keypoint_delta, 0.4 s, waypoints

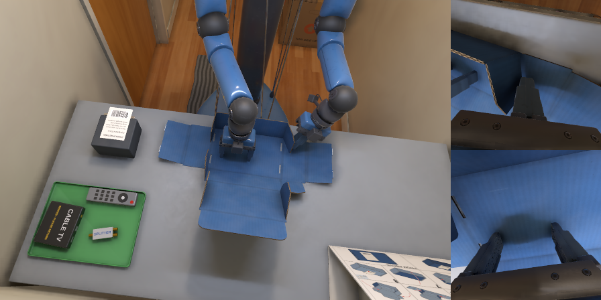R 75 879 382, -2 99 -14, 99 0 -12, 80. L 269 858 416, -39 90 -19, 92 36 -17, 0. Base. Camera 896, 4 91 41, 100 -5 0

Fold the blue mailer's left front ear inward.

R500514500500500500500500501 L444493512504501500496497501 B500500500
